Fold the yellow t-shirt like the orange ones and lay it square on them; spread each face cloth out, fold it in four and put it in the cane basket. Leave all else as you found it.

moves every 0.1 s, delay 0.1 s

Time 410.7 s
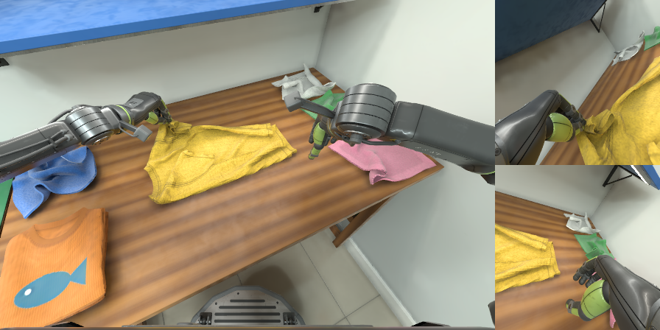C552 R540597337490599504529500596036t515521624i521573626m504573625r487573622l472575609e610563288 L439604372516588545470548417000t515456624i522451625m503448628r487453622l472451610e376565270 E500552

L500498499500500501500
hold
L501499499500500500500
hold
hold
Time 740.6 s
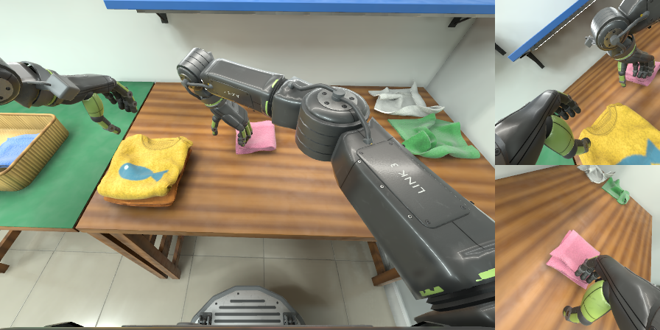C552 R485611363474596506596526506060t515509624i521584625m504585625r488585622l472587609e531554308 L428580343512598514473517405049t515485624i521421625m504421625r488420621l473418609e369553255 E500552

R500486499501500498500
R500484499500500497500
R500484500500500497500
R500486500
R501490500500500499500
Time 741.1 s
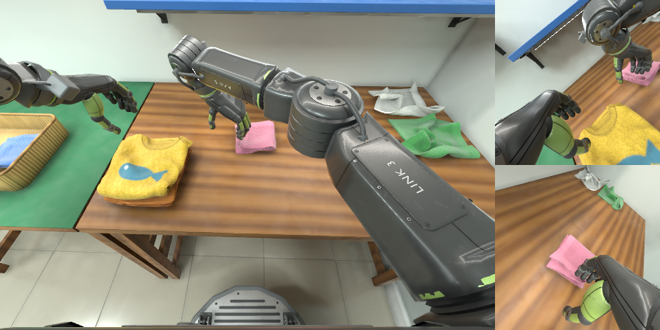C552 R484604364478597507597522506060t515509624i521584625m504585625r488585622l472587609e526550306 L428580343511598514472517405049t515485624i521421625m504421625r488420621l473418609e369553255 E500552

R501494499
hold
hold
hold
R510498498500498499500 L502499499500499500500
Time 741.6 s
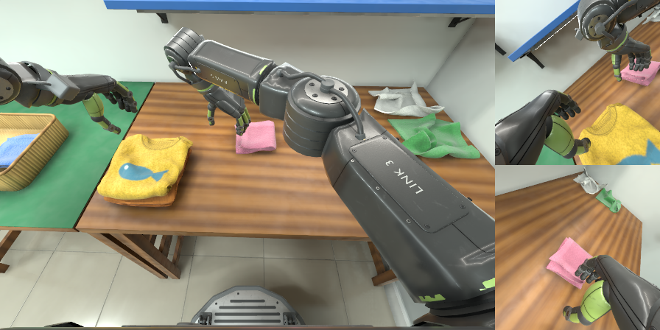C552 R484601364479597507598521506060t515509624i521584625m504585625r488585622l472587609e525549306 L428580343511598514473517405049t515485624i521421625m504421625r488420621l473418609e369553255 E500552

R519497498500495497500 L503499499500497501500
R529495498500492495500 L505498499500495501500
R536494497500489495500 L506498499500493501500
R538494496500488495500 L506499499500492501500
R538494495500489494500 L507499499499492501500
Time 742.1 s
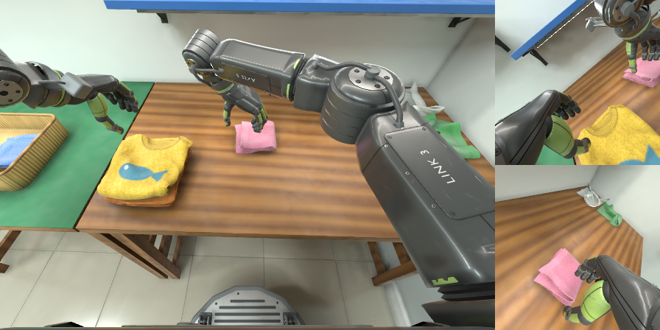C552 R498600363485599505597514520060t515509624i521584625m504584625r488585622l472587609e540547310 L430580343509598515481517403049t515485624i521421625m504421625r488420621l473418609e370553257 E500552

R537493495501490494500e536484501 L507499499499492501500
R536493494501490495500e535477498 L508499499499492501500
R536494493501490495500e535481496 L508499499499491501500
R537493494501490496500e535486495 L509498499500491501500
R537493494501490496500e534482492 L509498499500491501500
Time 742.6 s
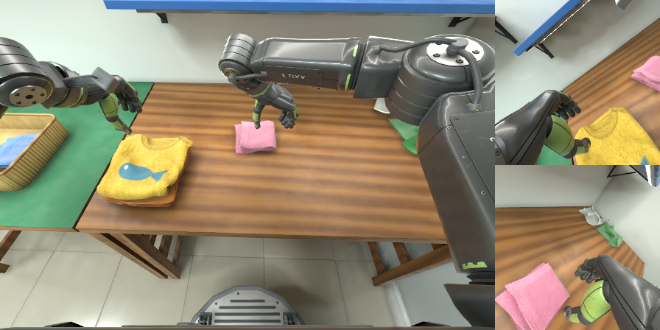C552 R520596360495600505591503540060t515509624i521584625m504584625r488585622l472587609e565537310 L434580343505599515498515401049t515485624i521421625m504421625r488420621l473418609e373553265 E500552

R536493493501491496500e532482490 L509499499499490501500
R535493491501491497500e534486488 L509499499499490501500
R535493491501492497500 L510500499499490501500
R536492489502492497500 L512499499499490501500
R535492487502492498500 L512499499498490501500
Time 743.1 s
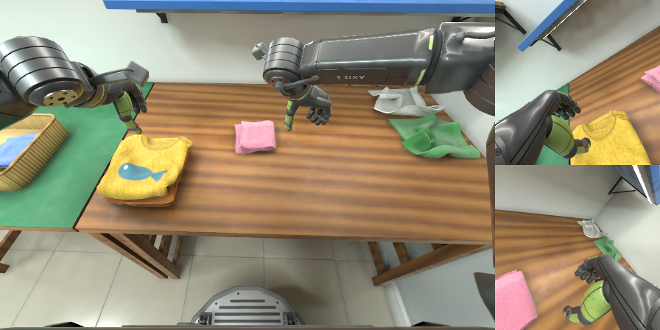C552 R537593357500600506584497554060t515509624i521584625m504584625r488585622l472587609e580530305 L438580343501599514515513402049t515485624i521421625m504421625r488420621l473418609e376553272 E500552

R534492486501492498500 L513500499498490501500
R534492484501492498500 L513501499499489501500
R534492483502492498500 L514501500499488501500
R534491481502493498500 L515501500498488500500
R533491480502493499500 L515501499498488500500e520496522
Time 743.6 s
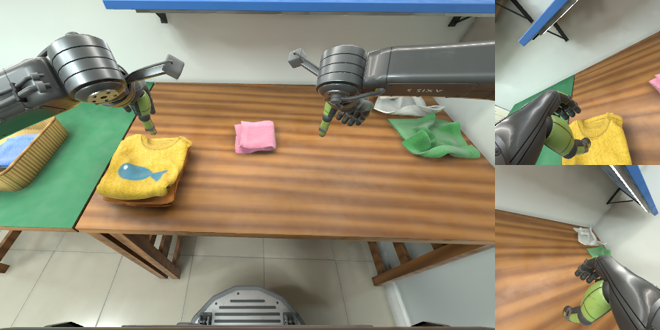C552 R557589348502599510574492567060t515509624i521584625m504584625r488585622l472587609e604528290 L445581343497599510537510408049t515485624i521421625m504421625r488420621l473418609e386552286 E500552

R532492480501493499500 L515501499498489500500
R529492481501494499500 L514501499498490500500
R524493483501495499500 L513502499499490500500e515484513
R518494487501497500500 L509501499499492500500e513478509
R512495490501498500500 L506499499499495500500e509487506
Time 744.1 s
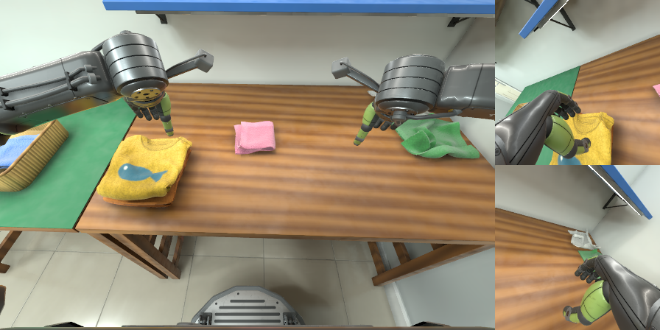C552 R570586339502599513567489574060t515509624i521584625m504584625r488585622l472587609e617530276 L452582343496600507552508415049t515485624i521421625m504421625r488420621l473418609e394549294 E500552

R506497494 L503500499e504496503
hold
hold
hold
hold
